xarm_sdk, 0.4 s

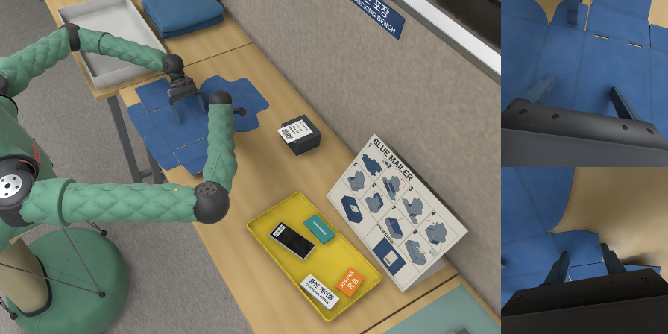R 791 -85 14, 0 6 -100, 3 -100 -6, 58. L 739 89 18, 1 -65 -76, -100 -1 0, 100. Base. Camera 286 -1200 1421, 30 53 -79, 87 -49 1
right.set_servo_cartesian([790.6, -84.9, 14.4, -176.5, -0.1, 1.7])
right.set_gripper_position(449)
left.set_servo_cartesian([738.8, 88.7, 18.2, -180.0, -40.9, -89.3])
left.set_gripper_position(773)
base.move(0.0, 0.0, 0.0)

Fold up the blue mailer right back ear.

right.set_servo_cartesian([790.6, -80.6, 45.1, -162.3, -0.1, 1.7])
right.set_gripper_position(434)
left.set_servo_cartesian([738.2, 86.9, 8.1, -180.1, -40.3, -89.2])
